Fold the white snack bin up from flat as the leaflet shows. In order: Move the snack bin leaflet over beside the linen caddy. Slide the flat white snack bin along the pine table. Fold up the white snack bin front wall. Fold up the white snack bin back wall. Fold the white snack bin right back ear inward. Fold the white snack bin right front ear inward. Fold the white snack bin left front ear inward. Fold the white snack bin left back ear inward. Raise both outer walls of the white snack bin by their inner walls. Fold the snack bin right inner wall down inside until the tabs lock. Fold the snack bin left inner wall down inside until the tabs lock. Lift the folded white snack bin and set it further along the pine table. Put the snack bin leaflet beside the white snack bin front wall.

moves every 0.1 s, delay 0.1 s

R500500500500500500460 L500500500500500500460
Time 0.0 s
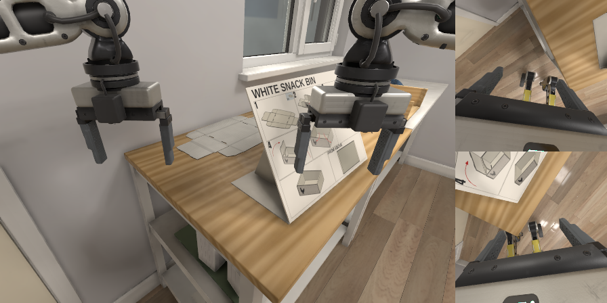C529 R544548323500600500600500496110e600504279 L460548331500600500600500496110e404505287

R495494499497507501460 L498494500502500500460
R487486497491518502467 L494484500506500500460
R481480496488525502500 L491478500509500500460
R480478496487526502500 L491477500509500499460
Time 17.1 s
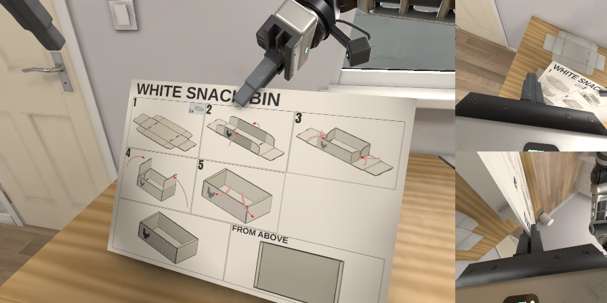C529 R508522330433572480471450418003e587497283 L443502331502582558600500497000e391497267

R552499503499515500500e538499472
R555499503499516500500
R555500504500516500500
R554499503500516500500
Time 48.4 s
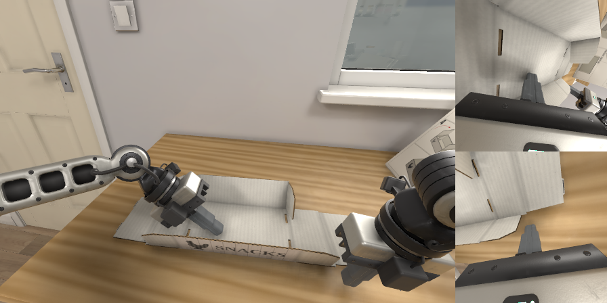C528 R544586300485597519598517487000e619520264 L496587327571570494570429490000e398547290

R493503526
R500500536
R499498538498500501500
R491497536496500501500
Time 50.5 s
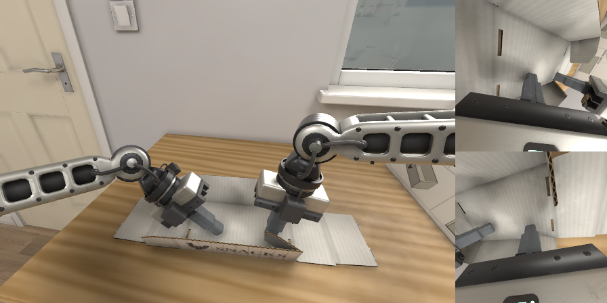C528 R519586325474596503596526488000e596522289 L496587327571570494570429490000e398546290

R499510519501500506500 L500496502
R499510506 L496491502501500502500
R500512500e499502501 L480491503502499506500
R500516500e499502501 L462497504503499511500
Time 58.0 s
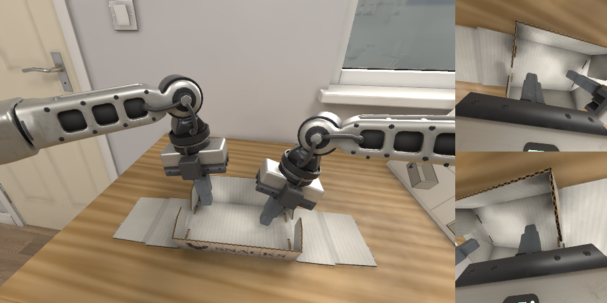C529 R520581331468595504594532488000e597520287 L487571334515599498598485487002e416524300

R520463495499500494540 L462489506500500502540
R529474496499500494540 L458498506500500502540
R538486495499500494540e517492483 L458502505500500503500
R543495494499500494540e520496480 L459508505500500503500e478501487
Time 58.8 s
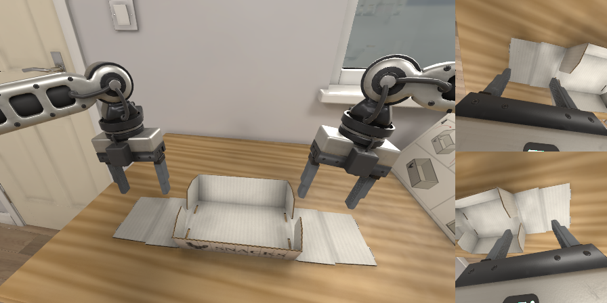C529 R550568326485599502598515487081e611515273 L455575338508600499599492487080e398528290

R525534497499500494500 L491539501501500503500
R516541498499500494500 L496525501
R510541499499500495500 L499509500
R503529499500500497500e498507505 L501505500
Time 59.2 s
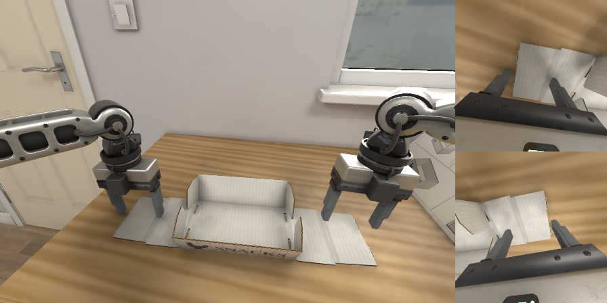C529 R560583324493600501599507487081e613521273 L452587339505600500599495486080e397532290

R498515500e497501504 L503507500
R492506501 L508505499
R488504502 L513504498
R488503502 L512503498
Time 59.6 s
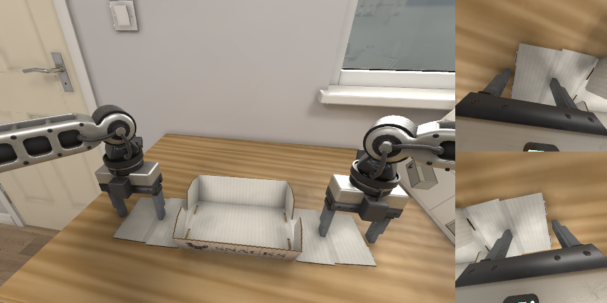C528 R559589325496600501599504486083e612522274 L453589339504600500599496487082e397533291

hold
hold
hold
R495498501 L505498500
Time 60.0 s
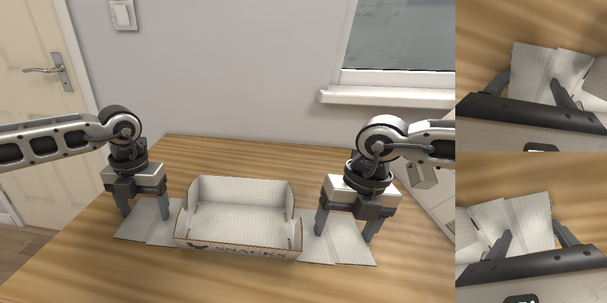C528 R558589325497600501599503486083e611521276 L455589339503600500599497487082e398533292

R495494501 L505494500
R494488501 L507489499
R493486501 L508486499
R492486501 L509485499
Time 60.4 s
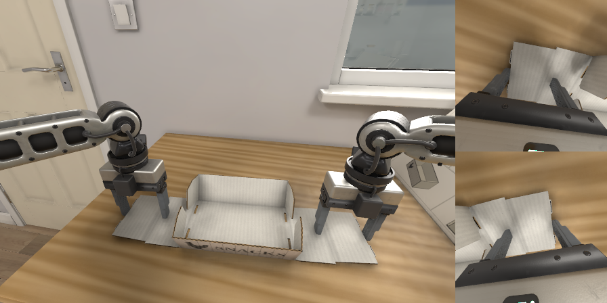C529 R557587325497600501599503486083e611520275 L455587339503600500599497487083e399532291

R490485501 L511486498
R489486501 L512488498
R489489501 L512490498
R491494501 L510494498
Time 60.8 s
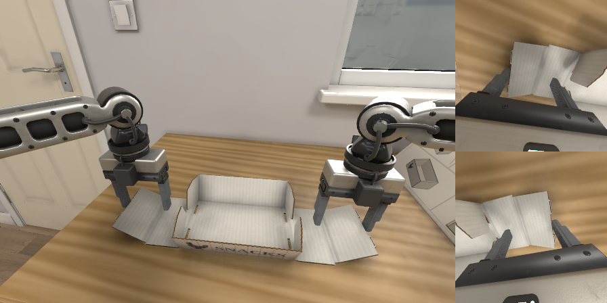C529 R556581325497600501599503486083e610518276 L457580339502600500599498487083e400529292

hold
hold
hold
R509500500501500502500 L492501502500501497500
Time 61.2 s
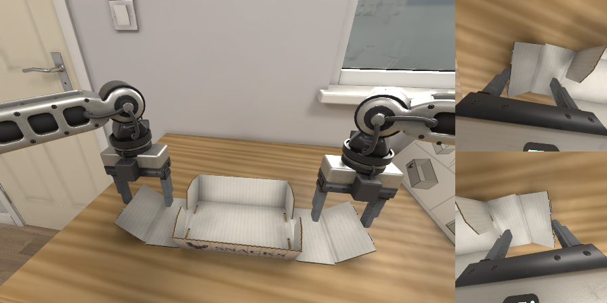C529 R554579325497600501599503486083e609517276 L458578338502600500599498487083e401528293

R524499501502500502467 L478501506501501497467
R535499503504500503500 L467500512503500497500
R538501506505500503460e519506476 L464502515504499497460e482501484
R534509508504500501463 L469509517503499497463
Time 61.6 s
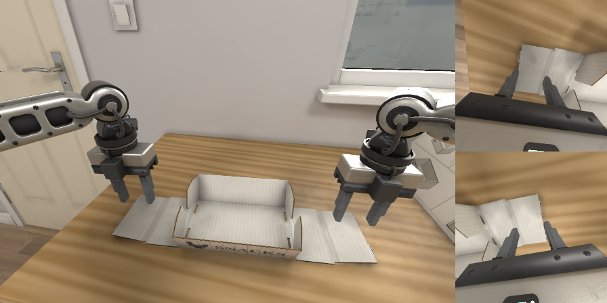C529 R564579326495600504599506487050e615520270 L449579341505600502599495486050e396530289

R526516510 L477516516502500499500
R516524508 L487523512
R506525505501501500500 L495525507501500500500
R498516503503501501500 L502516502502500498500
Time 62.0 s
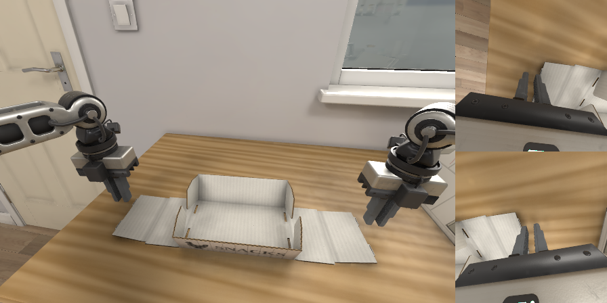C529 R575587329494600507599507487013e618524266 L439587348508600505599493486013e393533286

R494504501505500504503 L507504500504499494503
R492498502510501512500 L509498499506499486500
R491494502513502519500 L509494499508498479500
R487489502516503522500 L512489498510496475500
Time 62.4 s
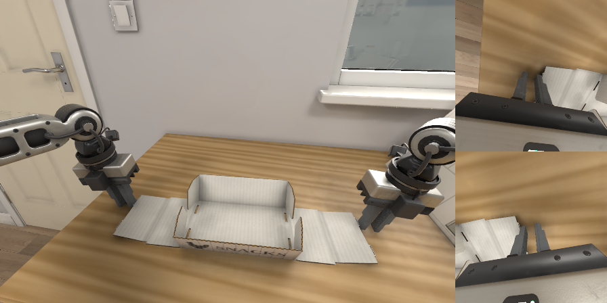C529 R574588330483597519597520486015e623528258 L441588348522597513597480487014e387536280

R483483502517505523512 L518483497511495474512
R476480502517506520500 L525481496511495477500
R468483502515505516518 L533484495510495480518
R471484504513506515500 L528484497509494482500
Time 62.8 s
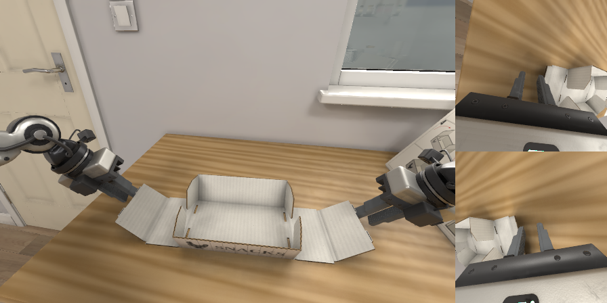C529 R567581331459580543586550488038e627532245 L448581347551580531586450489038e379539269

R472486503511506517515 L528486496507494481515
R469490504510506518500 L532490495505495479500
R468493505509506519514 L533492496503495479514e498504496
R462494505507504521500e497501512 L537494495501496478500
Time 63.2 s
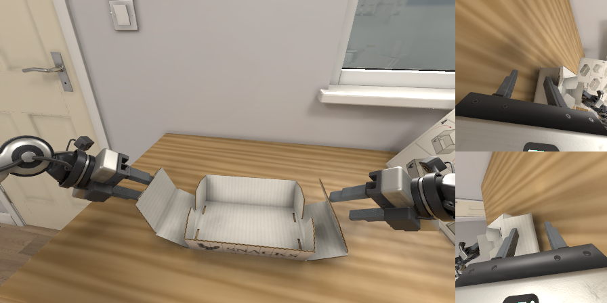C529 R556576333448563558572569490055e628534243 L458576346566562542571431490054e378541266

R459496505504501521507 L541496495499499479507
R460498504501499513500 L540500494498500487500
R465500504500499504504 L536501494499501497504
R472500503499500495500 L526500496500501503500
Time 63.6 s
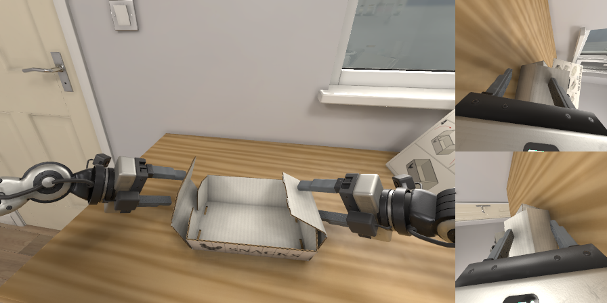C529 R537574335435542563550586493080e625537254 L477574343579542544549413494079e381544271

R480503503499501489496 L515501498501500506500
R490506502499500486500 L507501500
R499510500498500485496 L500499501500501503500
R503512500497500485500 L483489503497505510500
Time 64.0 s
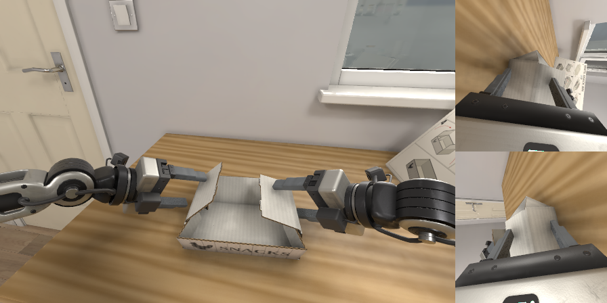C529 R530575336442551563561579492076e622537261 L483574342577545545553416493079e383542275

R506513499497500487500 L468476505493507517531
R506510499498500492500 L470467501487496515500
L478465497482481512500
L485463495479473511500
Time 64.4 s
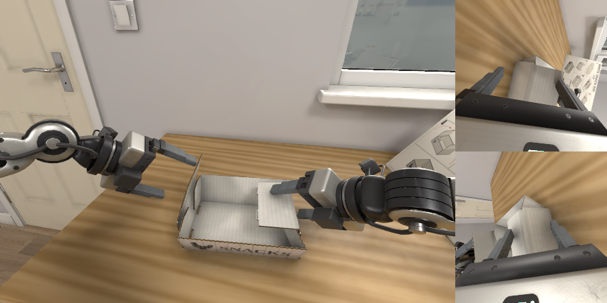C529 R531576336450560562572569492076e620535265 L473565343568563537568426500110e382535274

L491463494479470510500
L506468492479470510500e528460524
L522476490478470510500
L533486490478470510500
